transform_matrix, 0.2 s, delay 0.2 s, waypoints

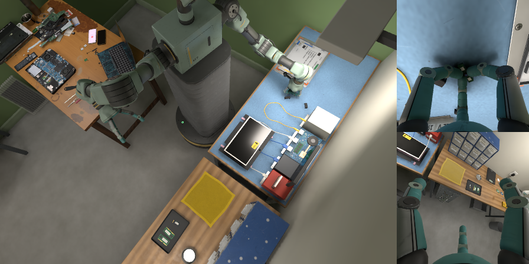R 204 -515 452, 78 4 -63, 11 -99 8, 142, tips 0 -82 147, 71 41 147, -71 41 147. L 465 399 -1, 0 0 -100, -51 86 0, 7, tips 0 17 133, 7 -5 133, -7 -5 133. Base. Camera 722 -403 1379, -31 12 -94, 64 76 -11
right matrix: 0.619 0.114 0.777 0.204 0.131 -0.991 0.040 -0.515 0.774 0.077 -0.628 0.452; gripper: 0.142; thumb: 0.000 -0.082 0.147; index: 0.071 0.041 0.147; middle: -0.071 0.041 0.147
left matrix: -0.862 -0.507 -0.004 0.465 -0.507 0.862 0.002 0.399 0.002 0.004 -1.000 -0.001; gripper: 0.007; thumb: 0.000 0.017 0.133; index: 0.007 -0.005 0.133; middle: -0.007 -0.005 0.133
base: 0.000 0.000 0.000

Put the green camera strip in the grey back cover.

right matrix: 0.619 0.114 0.777 0.204 0.132 -0.990 0.040 -0.514 0.775 0.078 -0.628 0.452
left matrix: -0.857 -0.516 0.002 0.464 -0.516 0.857 0.002 0.401 -0.003 0.000 -1.000 0.027; gripper: 0.000; thumb: 0.000 0.013 0.131; index: 0.003 -0.001 0.130; middle: -0.003 -0.001 0.130
